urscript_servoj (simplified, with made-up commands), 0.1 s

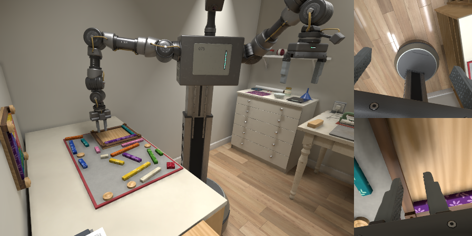R joints 22 103 -99 107 -13 -4 59, 96 -644 82, 0 1 -100, -50 86 1, 30. L joints 129 12 -127 79 -72 43 151, 588 183 469, 0 0 -100, 0 -100 0, 110. Torso joints 858. Base. Camera 1197 -325 562, -93 12 -35, 12 99 3
right: servoj([0.3842, 1.8045, -1.7287, 1.8680, -0.2335, -0.0679, 1.0219])
right: rq_move(187)
left: servoj([2.2569, 0.2096, -2.2162, 1.3731, -1.2506, 0.7455, 2.6330])
left: rq_move(0)
set_torso([0.858])
set_base([0.000, 0.000, 0.0000])

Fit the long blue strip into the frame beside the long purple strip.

right: servoj([0.3997, 1.7709, -1.6399, 1.6925, -0.3363, 0.0687, 1.0111])
set_base([0.000, 0.000, 0.0002])
